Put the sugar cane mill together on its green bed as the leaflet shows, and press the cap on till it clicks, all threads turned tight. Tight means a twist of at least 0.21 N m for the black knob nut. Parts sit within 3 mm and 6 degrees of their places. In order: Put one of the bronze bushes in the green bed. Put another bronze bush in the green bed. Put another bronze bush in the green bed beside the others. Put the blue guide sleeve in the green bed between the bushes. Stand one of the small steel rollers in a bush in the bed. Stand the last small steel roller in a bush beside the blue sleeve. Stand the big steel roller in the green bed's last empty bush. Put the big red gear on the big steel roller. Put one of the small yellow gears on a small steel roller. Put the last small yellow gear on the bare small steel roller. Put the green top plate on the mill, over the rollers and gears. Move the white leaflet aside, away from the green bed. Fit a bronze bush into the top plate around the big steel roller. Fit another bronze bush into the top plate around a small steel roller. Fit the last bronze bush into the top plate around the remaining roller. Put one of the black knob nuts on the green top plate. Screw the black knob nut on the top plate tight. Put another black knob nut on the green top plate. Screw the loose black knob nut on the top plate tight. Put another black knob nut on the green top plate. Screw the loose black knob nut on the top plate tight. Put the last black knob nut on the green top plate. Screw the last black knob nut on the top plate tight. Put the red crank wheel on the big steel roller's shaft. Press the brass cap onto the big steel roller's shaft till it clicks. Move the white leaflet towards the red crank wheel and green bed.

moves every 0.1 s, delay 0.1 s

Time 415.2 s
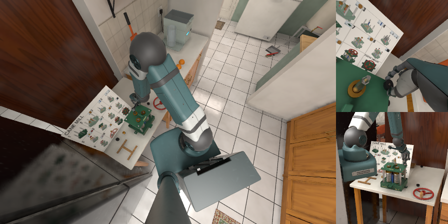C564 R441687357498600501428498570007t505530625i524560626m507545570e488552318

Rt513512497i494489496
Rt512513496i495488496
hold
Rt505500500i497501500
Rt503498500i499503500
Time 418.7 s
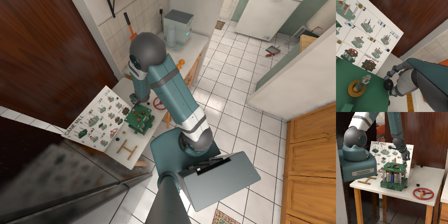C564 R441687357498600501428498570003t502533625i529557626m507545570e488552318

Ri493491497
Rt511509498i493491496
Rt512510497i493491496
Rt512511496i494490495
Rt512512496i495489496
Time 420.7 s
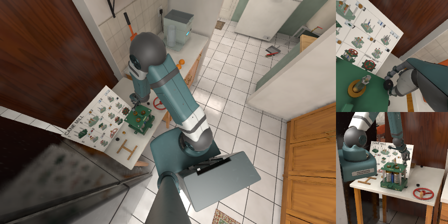C564 R441687357498600501428498570003t502533625i528557626m507545570e488552318

Rt511508498i494491496
Rt512509498i493491496
Rt512510497i493491495
Rt513511497i494490496
Rt512512496i495489496
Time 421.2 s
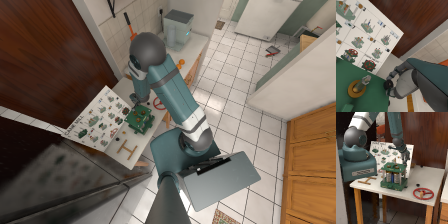C564 R441687357498600501428498570009t507529625i521561626m507545570e488552318

Rt511513496
Rt506500500i496501500
Rt505498500i498503500
Rt505496500i499505500
Rt501497500i502504500
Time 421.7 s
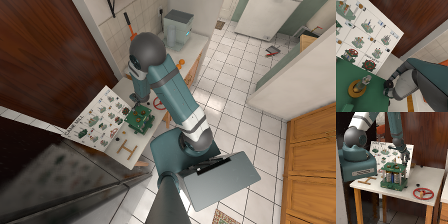C564 R441687357498600501428498569014t514525625i515565626m507545570e487552318

R501500501500500500500t493499500i507502500
Rt487503500i513497500
R500500500t485506500i514494500
Rt490508500i509492500
Rt498510500i501491499
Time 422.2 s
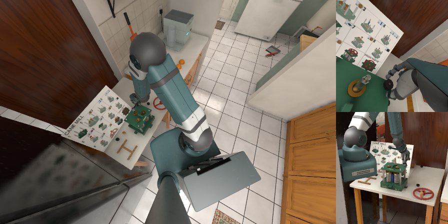C564 R441687357498600501428498570012t502527625i530564627m507545570e488552318

Rt507513499i495487497
Rt510513498i493486496
Rt511508499i494491497
Rt511507499
Rt511507499i494491496
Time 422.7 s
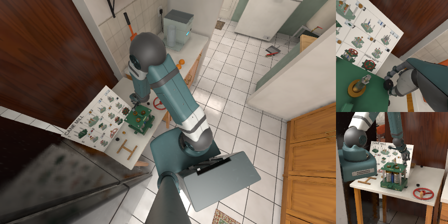C564 R441687357498600501428498569003t502533625i528557626m507545570e487552318

Rt512508498i494491496
Rt514509498i494491496
Ri494491496
Rt515510498i495491496
Rt515511497i495490496
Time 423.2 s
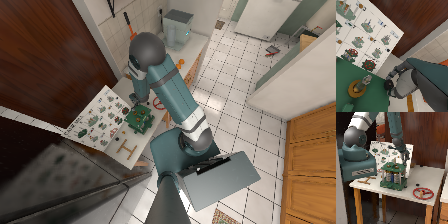C564 R441687357498600501428498569006t503530624i523560626m507545570e487552318

hold
Rt509497501i497504500
Rt509494501i499507500
Rt507495501
Rt500498500i504503500
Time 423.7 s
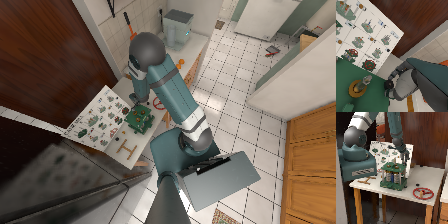C564 R441687357498600501428498569015t510524625i518566626m507545570e487552318

Rt492502500i509498500
Rt489505500i512495500
Rt490507500i510493500
Rt496508500i503492500
Rt504511499i496489498
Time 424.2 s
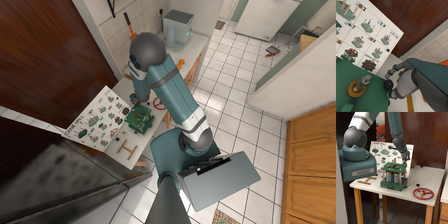C564 R441687357498600501428498570010t500528625i531562626m507545570e487552318

Rt510513498i493486496
Rt512509499i494490497
hold
Ri494491497
Rt510508499
Rt511509498i494491496
Rt512509498
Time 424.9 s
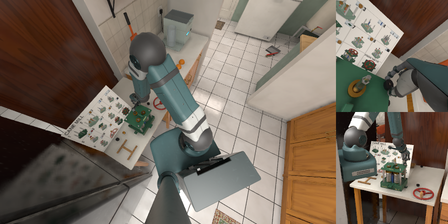C564 R441687357498600501428498569004t502532624i526558626m507545570e488552318

Ri495491496
Rt513509498
Ri496491496
Rt510511498i497490496
Rt507505499i498496498
Rt504497501i501504500
Rt503494501i501506500
Rt505494501i500506500
Rt506495500i496505500
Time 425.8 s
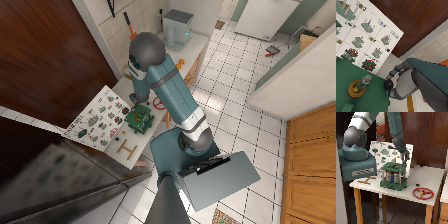C564 R441687357498600501428498569011t505528624i524563626m507545570e487552318

Rt508497500i493503500
Rt508498500i492502500
Rt499501500i501500500
Rt500501500i500501500m500499503
Rt501501500i498501500m500499504
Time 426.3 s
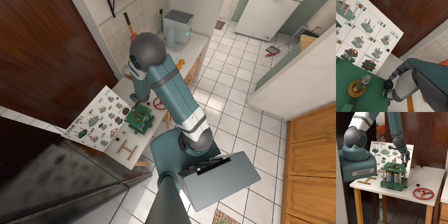C564 R441687357498600501428498570018t512523624i518568626m507544570e488552318

Rt503498500i496504500
hold
Rt501498500
hold
hold
R501501500499500499500
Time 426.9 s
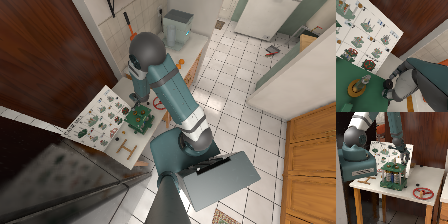C564 R441687357498600501428498570021t515522624i515572626m507544574e488552318

R501501499499500498500
hold
hold
R500500500500500500500t500504500i500495500
Rt500506500i500494500
Ri500493500
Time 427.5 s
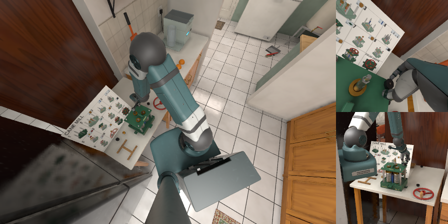C564 R441687357500600500428500569020t515522624i515571626m507544574e488552318

Rt500505500i500493500
Rt500499500i500493500
Rt501503499i501495498
Rt501508498i502491497m500500498
Rt501513497i502488496m500500497
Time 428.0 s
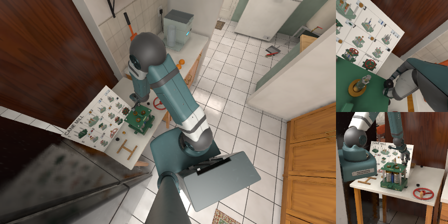C564 R441687357500600500428500569013t515526624i515564626m507544574e488552318

hold
Rm500500497
Ri502487496m500500497
Rm500500497
hold
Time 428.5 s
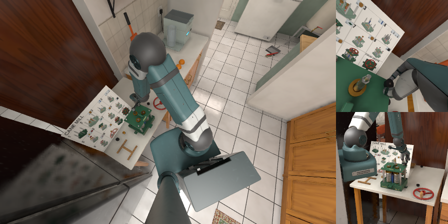C564 R441687357500600500428500569011t515528624i515564625m507544569e488552318

Rm500500497
hold
hold
Rt500512497m500500497
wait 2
Rm500501498
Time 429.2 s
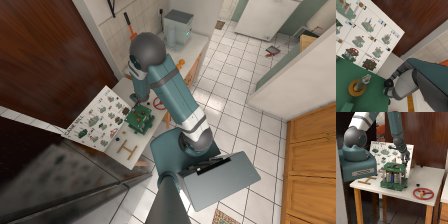C564 R441687357500600500428500569011t515528624i515564625m507544563e488552318

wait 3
Rt500508498i501492498m500500501
Rt500497500i500503500m500500502
Rt499495500i501505500m500499503
Rt494496500i506503500m500499503
Rt488501500i511499500m500500503
Rt485506500i514494500
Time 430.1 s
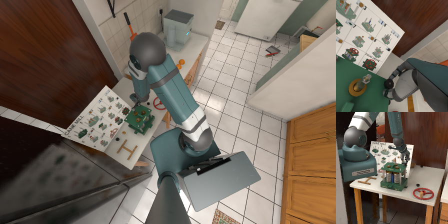C564 R441687357500600500428500569017t512524624i519568626m507544566e488552318

Rt488508500i511492500m500500502
Rt496509500i504491499
Rt505512500i497489498
Rt510513498i493487496m500500501
Rt511508499i493490497
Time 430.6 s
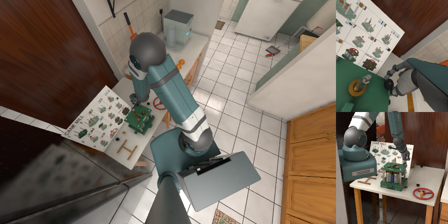C564 R441687357500600500428500569002t501534625i530558625m507544568e488552318

Rt511507499
Rt511507499
Rt512508498i494491496
Rt513508498i493491496
R501500500t514509497m500500501
Rt515510497i494490496
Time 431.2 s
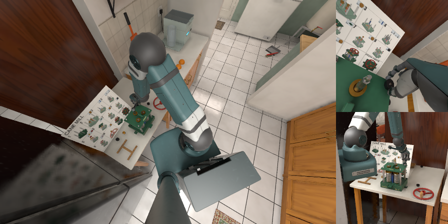C564 R441687357500600500428500569005t503532624i525560626m507544569e487552318

Ri495490496
Rt515511497i495489496
Rt511497501i495502500
Rt511494501i497505500
Rt509495501i498506500
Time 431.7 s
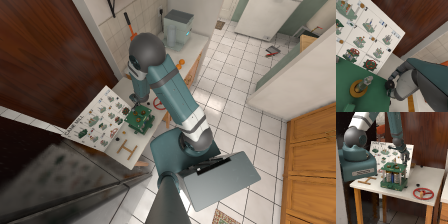C564 R441687356500600500427500569010t506528624i517563626m507544569e487552318

Rt501497500i503503500
Rt492500500i509500500
Rt486504500i514495500
Rt485507500i513493500
Rt492509500i507492499
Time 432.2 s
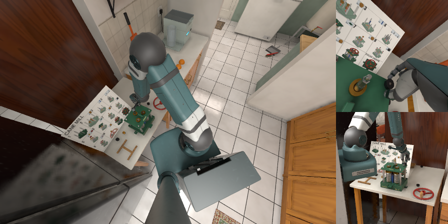C564 R441687357500600500428500569016t507525624i524567626m507544569e488552318

Rt502511499i499490498
Rt509513499i494487497
Rt510512498i492487496
Rt511508500i494490497
Rt511507499i494490496
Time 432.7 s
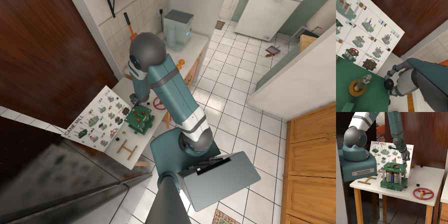C564 R441687357500600500428500569003t502534624i529559626m507544569e488552318

Rt512508498i494491496
Rt512508498i493491496
Rt513509497i493491496
Rt514509497i494490496
Rt514510497i494490496
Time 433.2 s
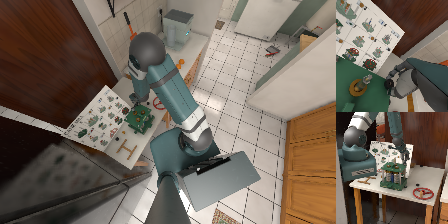C564 R441687357500600500428500569006t504532624i523561626m507544569e488552318

Rt515511497i495489496
hold
Rt511507499i498493498
Rt511499500i499501499
Rt510494501i498506500
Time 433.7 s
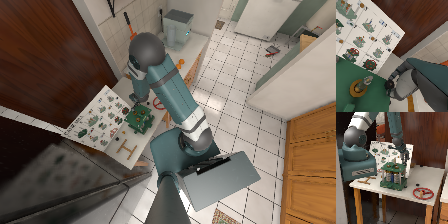C564 R441687356500600500427500569009t505529623i517563626m507544569e487552317

Rt509495501
hold
hold
hold
hold
Rm500500502
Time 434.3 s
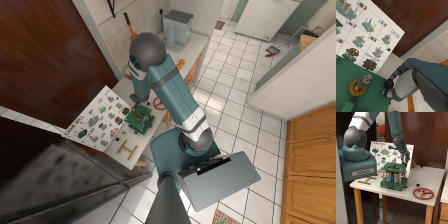C564 R441687357500600500428500569018t515523625i515568625m507544569e488552318

Rt500501500i500501500m499499504
hold
Rt500496500i500506500m499500502
Ri500505500m500500502
hold
Rm500500501
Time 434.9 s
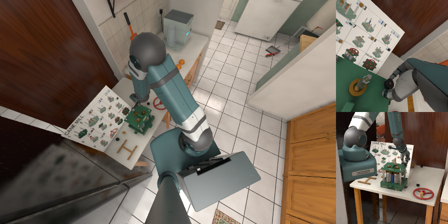C564 R441687357500600500428500569022t515521625i515573626m506543573e488552318

hold
hold
R500493500499501500500
R501482501498502500500
R504480504493509500500
R509489508485521501500
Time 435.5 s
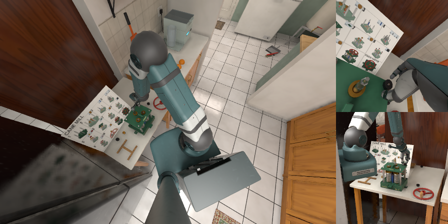C564 R442684357500600499429501570024t515519625i515574626m506543574e489550316

R512500511479530501500
R513508513478534501500
R514511512479535500500
R514512512480535499500
R514511512481535498500
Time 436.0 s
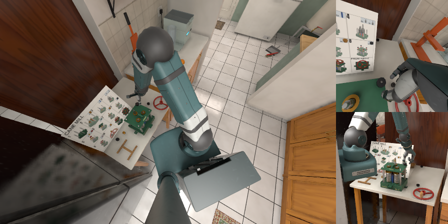C564 R447684360489594468470527591024t515519625i515574626m506543574e493550319

R514510512482535497500
R514509512483536496500
R513509511484536494500
R511510510485536493500
R509512510486537492500
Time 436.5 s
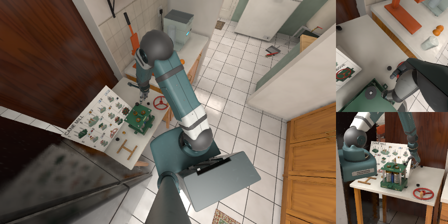C564 R452689365469583453530555578024t515519625i515574626m506543574e493556327

R505516510487537490500
R502521510488537488500
R499525510490536487500
R497527509492536486500
R496527509493536484500
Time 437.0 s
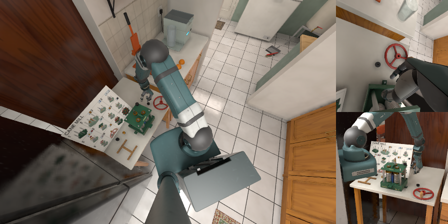C564 R454699371454581463580556522024t515519625i515574626m506543574e487572337

R497526510494536482500
R499525511495535480500
R500525512496534478500
R501524511497531478500
R501522511498528479500
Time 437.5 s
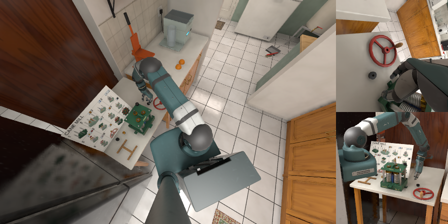C564 R454711377465591479590528467024t515519625i515574626m506543574e482592343

R500519510499523481500
R500515508500519484500
R500511505501513488500
R500507503501508493500
hold
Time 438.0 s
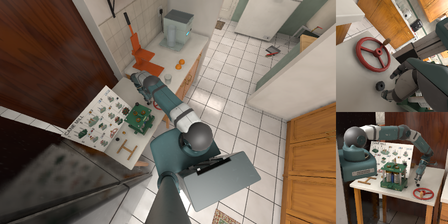C564 R455721382489599487575500434024t515519625i515574626m506543574e481619344

R500501501500501499500
hold
hold
hold
hold
hold
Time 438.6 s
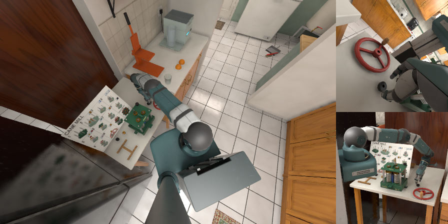C564 R455722382492599488573498432024t515519625i515574626m506543574e481624344

hold
R500507500
R500513500
R501516500
R500514500
R500511500
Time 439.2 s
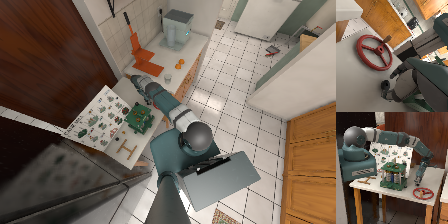C564 R455727382492599488573497432024t515519625i515574626m506543574e482631343

R500506500
R500503500
hold
hold
hold
hold
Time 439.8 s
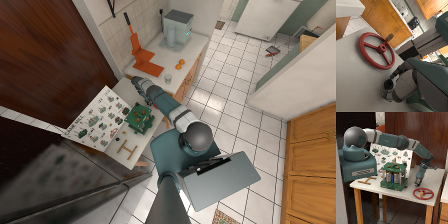C564 R455729382492599488573498432024t515519625i515574626m506543574e482634343

hold
hold
Rt500506500i500494500
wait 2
Rt500505500i500494500
Rt500504500i500494500
Rt500505500i500494500
